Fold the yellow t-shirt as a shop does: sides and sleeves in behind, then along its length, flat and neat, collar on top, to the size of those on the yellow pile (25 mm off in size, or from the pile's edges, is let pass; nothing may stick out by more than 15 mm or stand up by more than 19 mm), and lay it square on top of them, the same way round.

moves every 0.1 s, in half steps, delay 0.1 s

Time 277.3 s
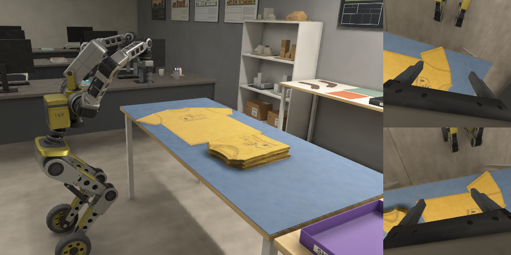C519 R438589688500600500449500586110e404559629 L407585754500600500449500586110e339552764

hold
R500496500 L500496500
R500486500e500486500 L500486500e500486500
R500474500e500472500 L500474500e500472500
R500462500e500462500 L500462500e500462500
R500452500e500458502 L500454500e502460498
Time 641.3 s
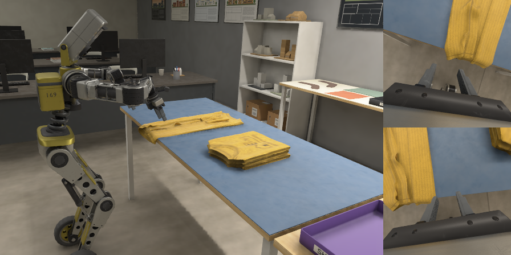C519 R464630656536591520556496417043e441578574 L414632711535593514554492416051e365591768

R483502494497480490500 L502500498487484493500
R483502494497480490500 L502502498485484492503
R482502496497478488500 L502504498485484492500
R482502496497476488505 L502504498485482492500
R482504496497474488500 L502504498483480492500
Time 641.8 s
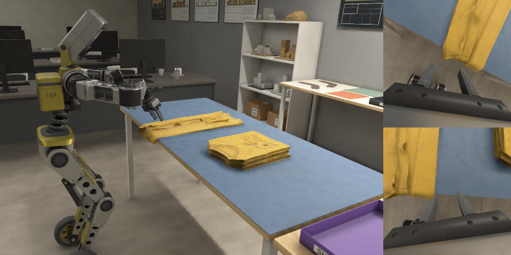C519 R460631655541587526570487430051e439579569 L415632710539592507565478427054e361594769

R482506498495474487503 L502506496481480492504
R482506500496472485500 L502506496481480492500
R482506502496470485503 L504508498481478492503
R481508504498470486500 L504508496481476490500
R483510506498470484503 L504508496479476490500
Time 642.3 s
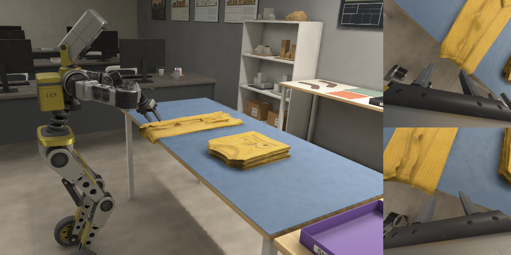C519 R455632655545583534584474452057e436580565 L415634710546589500575461447061e355599771

R483510506496470483500 L506510497479476490500
R483510508496468483504 L506512499479476490505
R485512510496468483500e495498491 L506512499479476490500
R487514511496468483503 L506512497477476490503e476518501
R489514513496468483500 L506512497477474490500
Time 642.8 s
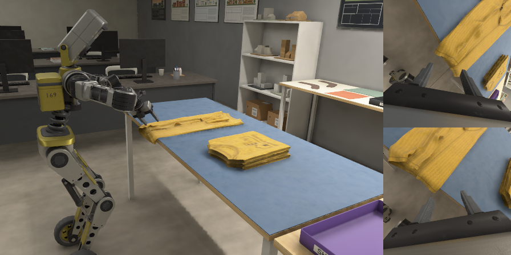C519 R450635657546577544589459479067e434582562 L417637709555583494580445475069e349606771

R487516513496466483504 L506514499479474490503
R486516515496466483500 L506516497479476490500
R486518515496468483503 L508516497477476490503
R488518517496468483500 L508516499477474490500
R488518517496468483504 L508516499479474490503
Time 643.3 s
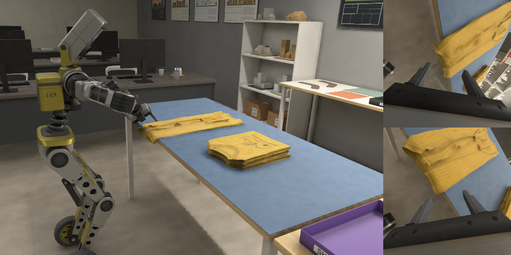C519 R447640661542572555583445508074e433583561 L419641708565575491576435508075e342613770

R488518517496468483500 L508516497479476490500
R490518517498468484503 L508516497479478490503
R490520517498472486500 L510516497483486488500e472534483
R490518515499476488503 L511516495487496489503e468536480
R495518513505482490500 L513516493493502489500e461552466
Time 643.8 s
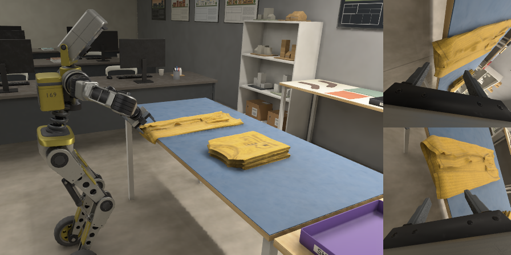C519 R444645666536568564568434532084e434586562 L422645707574567491566432533084e336622767

R496516516509488495500e496522498 L515514492497506490500e454576439
R498514516510492497500e487542493 L513514491499508490500e444596406
R498516516510492497503e477560488 L512518499499506490503e446584402
R502518516508494497500e471566489 L514522501499504490500e461550430
R504520519508494497500e472564495 L517522496499504490500e480520466
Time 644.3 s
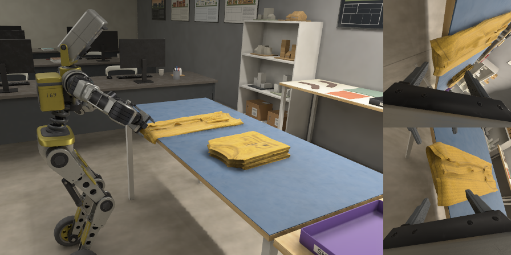C519 R443649670531561573561428534087e431595561 L425650706579559485561427532087e323641748

R506524521510492497500e474560499 L521524492499506490500e491506487
R507530525513490495500e475558505 L525526489497508490500
R509532527513492495505e479556512 L525528489497510490505
R509530527513492495500e482548514 L525528491497508488500
R507528527511492495500e488540517 L525528491497508490500
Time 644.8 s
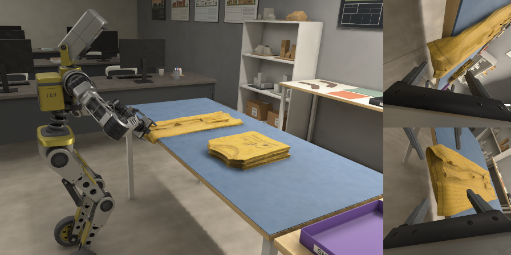C519 R445657677528552581556423531092e424611562 L432657703583551478556422529092e321644744

R507528525510492497500e490534517 L523524490497508492500
R506524521508494497503e492528517 L521520494497506492503e503506486
R506520519508494497500e494522515 L517520494499506492500e500510480
R504514515e497516512 L511514493
L504506498
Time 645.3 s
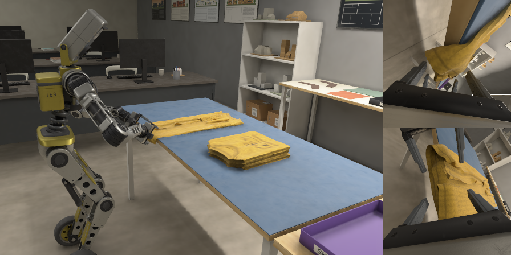C519 R447663683524544587551418527095e422620566 L437663701585544472551418527095e322645741

hold
hold
R502504500500500500507 L502504500500500500507
R504510502500500500514 L504508502500500498514e499506492
R506516505 L508514503e499508488
R510518505e497512510 L510518505e503506488
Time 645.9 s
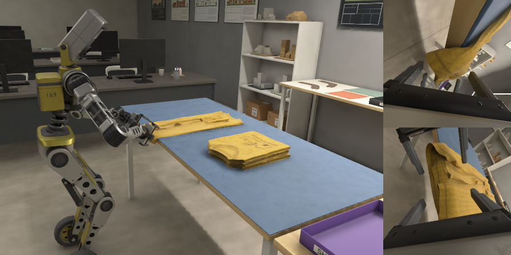C519 R448665683523544587551418527109e422621567 L438664701586543472550418527109e323646740

R515516508e499512512 L515518510
R521514510e504508515 L521514512
R523506512e510504517 L523506512
R521502510500500500495e511500513 L521502510500500502495
R513498507e507498509 L513498505
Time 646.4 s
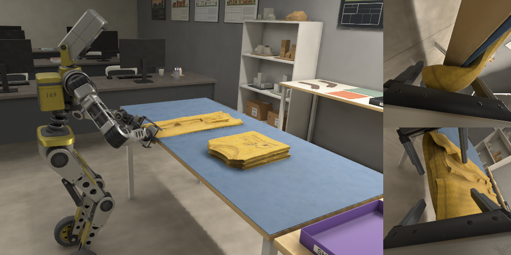C519 R452668686523544587551418527109e423623571 L442668704586543472550418527109e326646740

R506498503500500500488e502500502 L506496503500500500484
R496496498e494504495 L494496497
R490494495500500500485e487506491 L488496495500500500490
R487494493e485506490 L487496495500500500490
R485496492500500500490e485508490 L487496495500500500490
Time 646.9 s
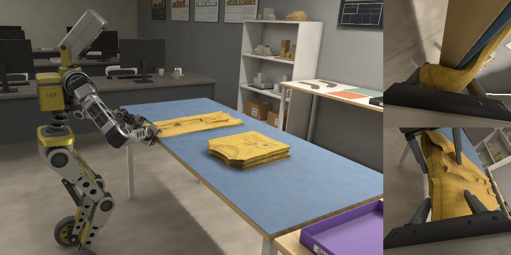C519 R453668686523544587551418527077e422624571 L443668704585543472551418527082e327646740

R487496493500500500485e485508490 L489496493500500500490
R490496495500500500490e487506493 L490496495500500500490
R492496497500500500490e488506495 L492496495500500500490
R492498497500500500490e490506495 L492496495500500500490
R494498497500500500490 L494496495500500500490
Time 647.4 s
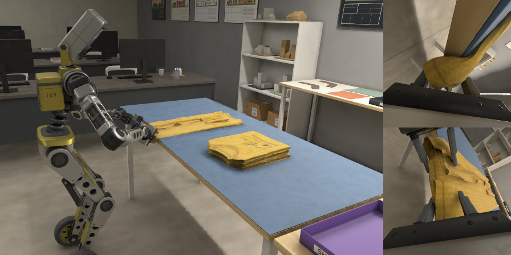C519 R450666685523543587551418527052e419626569 L440666703585543472551418527062e324646739

R494498495500500500490 L496496498500500500490
R494500495 L496494500500500500490
R494502495498500502490 L496496498500500500490
R496500498 L496494498
R496504496498500502495 L496498498500500502492
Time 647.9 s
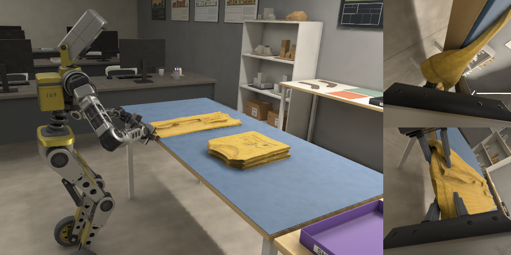C519 R449664684524542588550417526029e417626568 L439665702586543472550418527032e323647739

R494502495 L498496500
R494502495498500502493 L496498498500500502494
R496500498 L496496498
R496502498498500502493 L496498498500500500493
R494500495498500502500 L496496498
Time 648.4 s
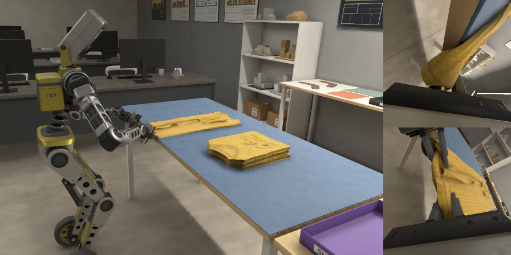C519 R448663683524542587550417526019e417626567 L438663701586543472550418527019e322647738

R494500495498500502493 L496498498500500502493
R496496498498500502493 L496494498500500502493
R496498498 L496494498
R498496498
L500496500
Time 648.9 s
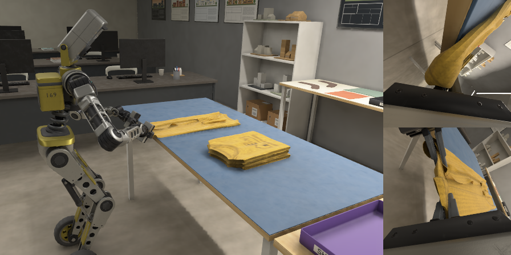C519 R447661683523543587551418527007e417625566 L437661701586543472550418527007e322647738

hold
hold
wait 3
R502500500
hold
hold
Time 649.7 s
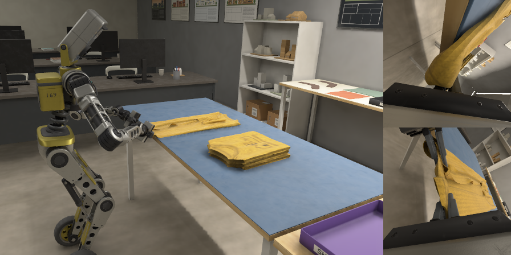C519 R447661683523543587551418527007e417625566 L437661701586543472551418527007e322647738

hold
R494494497500500502500 L494494497498500502500
R490488495498500504500 L488488495498500504500
R487484493495500506500 L485484492497500506500
R483480492495500508500 L485482490495500508500
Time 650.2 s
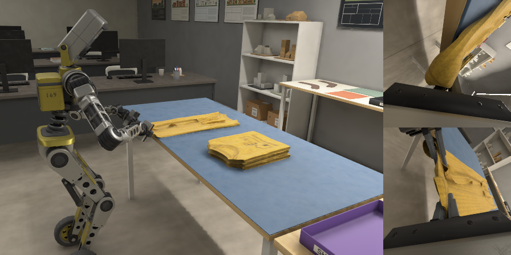C519 R445659682523545586552420528007e417624565 L435659700585545471552419528007e321647738

R481478490495500510500 L483478490495502510500
R481474490495500510500 L481474490495502510500
R481470490495500512500 L479470490495500510500e505496507
R479466488495500512500 L477466488493500511500e509496507
R479464488493500513500 L479462488493500513500e515496506
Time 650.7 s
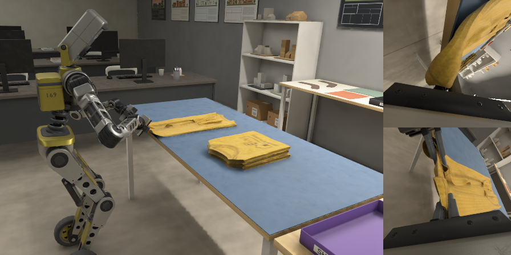C519 R440652679518551584560426532007e418620562 L430652697580550469559426532007e322647739

R477460490492498515500 L479460488492500515500
R479458490492498515500 L479458488492500517500
R479456490492500517500 L479456488490500517500
R479454490490500517500 L479454488490500517500
R479452490490500517500 L481452490490502517500
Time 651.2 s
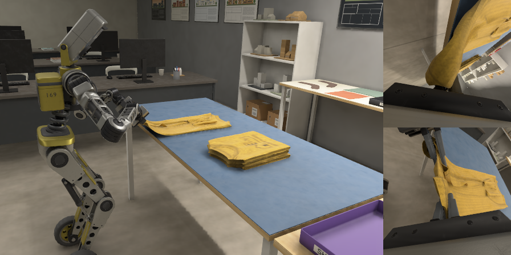C519 R434641676510559580570438537007e422613560 L424641694572559464569438538007e328646740

R481452490490500517500 L481452490490502517500
R483450490492500517500 L481452490492500517500
R483450490492500517500 L483452490492500517500
R485452492492500515500 L485452492492500515500e558480506
R485454492493498513500 L487452493493500513500
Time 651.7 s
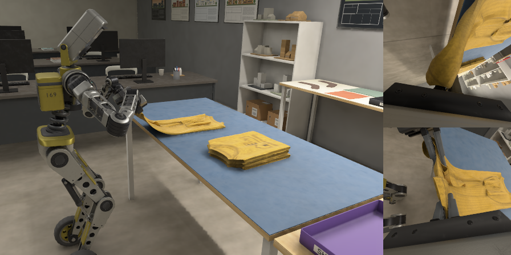C519 R429627673500567575578453541007e427607562 L419627691562567459578453542007e341644740

R487454493493498513500 L487454493493502513500
R488456495493500513500 L489456493493502513500
R490458497495500512500 L490458495493500513500
R490462495495500512500 L490462495495500512500e543470511
R492464495495500510500 L492464495495500510500e535462526
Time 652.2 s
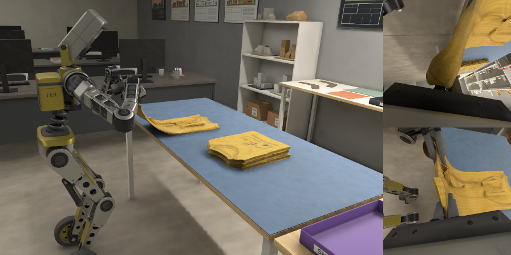C519 R426615672492571570583466544007e432604566 L416615690554571454583466545007e356638740

R494468497495500508500 L492468497495500510500e529460531
R494472497495500508500 L494472497495500508500e521462530
R494476497497500508500 L496476496497500506500e518468524
R496480498497500506500 L496482498497500506500e514474516
L496490500e507486509
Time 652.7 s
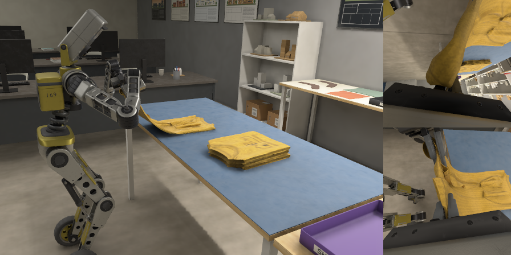C519 R424607671486573567585474545007e436601570 L415607689549573452585473546007e363628747

R500496500
hold
R500500500
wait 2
L502500500
hold
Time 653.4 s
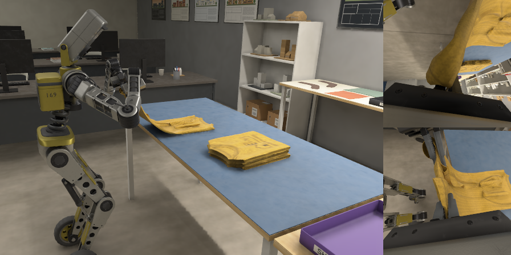C519 R424606671486573567585474546007e436600570 L414606689549573452585474546007e364626749

hold
hold
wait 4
B492500500
B477500500
B462500500
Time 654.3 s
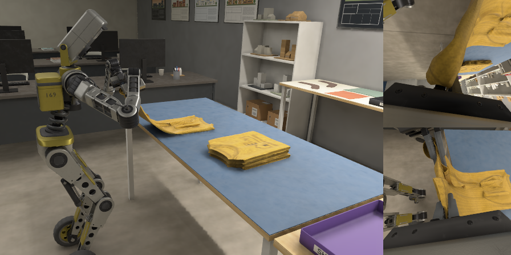C519 R423607670486573567585475546007e435600570 L413607688548573452585474546007e363626748

B454500500
B455500500
B465500500
B481500500
hold
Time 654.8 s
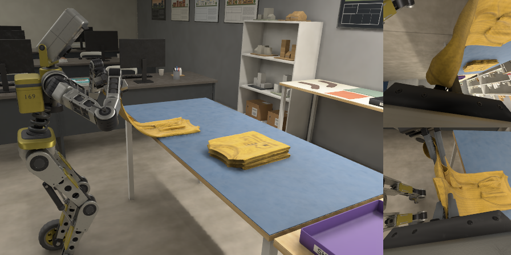C519 R403606659486573567585474546007e416600560 L393606677549573452585473546007e344626738

hold
hold
hold
hold
hold
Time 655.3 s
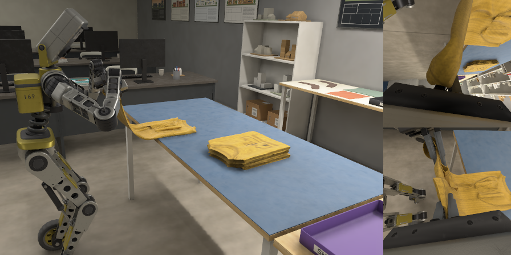C519 R403606660486573567585474546007e415600559 L393606678549573452585474546007e343626738

hold
hold
hold
hold
hold
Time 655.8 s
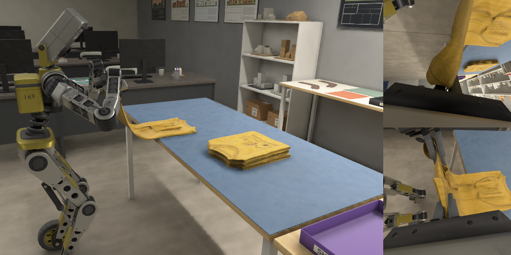C519 R403606660486573567585474546007e415600559 L393607678549573452585474546007e343626737

hold
hold
hold
hold
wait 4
B502500500
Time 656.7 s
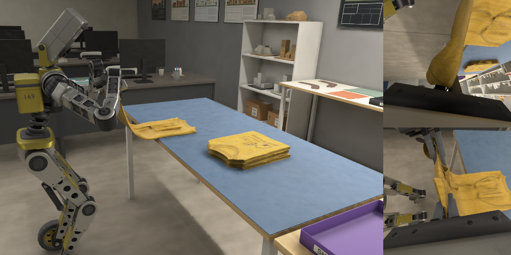C519 R403606660486573567585474546007e415600559 L393607678549573452585474546007e343626737

B509500500
B520500500
B533500500
B545500500
B554500499
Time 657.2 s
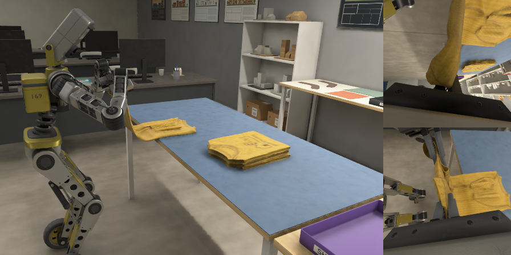C519 R412606664486573567585474546007e422600563 L402606683549573452585474546007e350626741

B560500499
B562500500
B561500500
B556500500
B549500499
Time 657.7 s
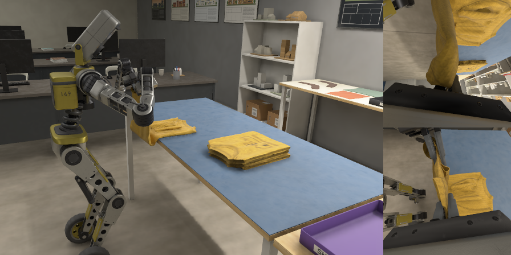C519 R442606680486573567585474545007e451600578 L432607698548573452585474546007e379626756

B540500499
B528500500
B515500500
hold
hold
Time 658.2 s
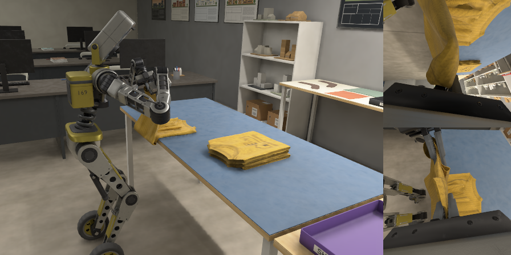C519 R456606687486573567585475545007e468600587 L447607705548573451585474546007e396626765

hold
hold
hold
hold
hold
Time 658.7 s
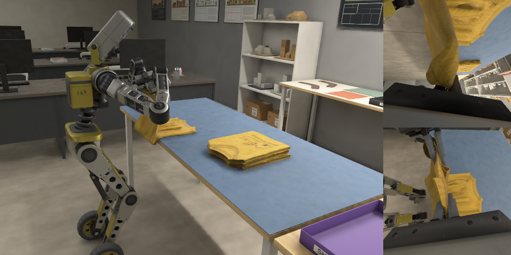C519 R456606687486573567585474545007e467600586 L446606705548573452585474546007e396626765

hold
hold
hold
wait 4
R500506502500500502500 L500506500498500502500
R500514502497498506500 L500512502497500506500
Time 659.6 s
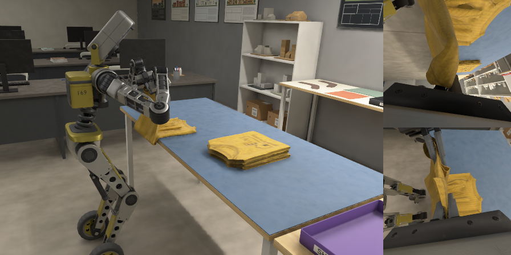C519 R456606687486573567585474545007e467600587 L446607705548573452585474546007e396626765

R500518502495498508500 L500518504497500510500
R502520504495500510500 L502520504495500510500
R501522506495500510500 L504522504493500509500
R503524506493500511500 L503524506493500511500
R507526507493500513500 L505526507493500513500
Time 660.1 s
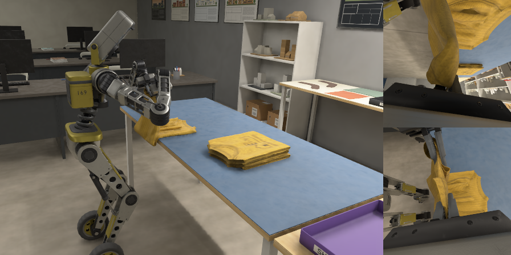C519 R456611688481574564587482547007e468603588 L446611706543574449587482547007e393629765

R509526507493500513500 L509526509492500515500
R511526507492500515500 L511526509492500515500
R513526507490500517500 L513524509492500517500
R519524510490500517500 L519524510490500517500
R525522513490500517500 L525524513490500517500
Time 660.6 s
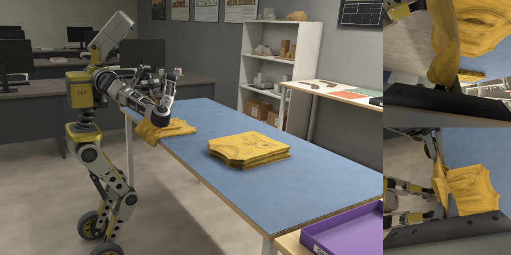C519 R459618690470576558588498548007e468606592 L449618708532576443588498547007e390631764

R527524515490500519500 L529524515490500519500e508490505
R530524517490502517500 L531524515490500519500e508482515
R532526518490500517500 L532526518492500517500
R533526516490500517500 L530526517492500517500
R531528515492500515500 L530526517490498517500
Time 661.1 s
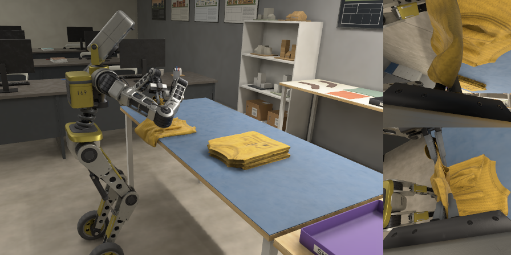C519 R466625694457574551587518547006e471609601 L457625712519574436587517546007e392629765

R530530517492500515500 L531530515492498515500
R529532515493502513500 L529532515493500513500
R527534515493502513500 L527534515493500513500
R523536512493500513500 L523536512493500513500
R521536512495500512500 L523538512495500512500
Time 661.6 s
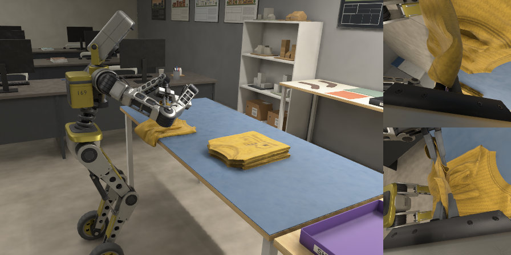C519 R474634698447571546583534545006e473612610 L465634716509571430583533544007e396627763

R519538510495500510500 L521536510495500510500
R519536510495500508500 L519534510495498510500
R519534510495500508500 L517534510497498508500
R517532508495500508500 L515534510497500508500
R515530508495500506500 L515530508497500506500
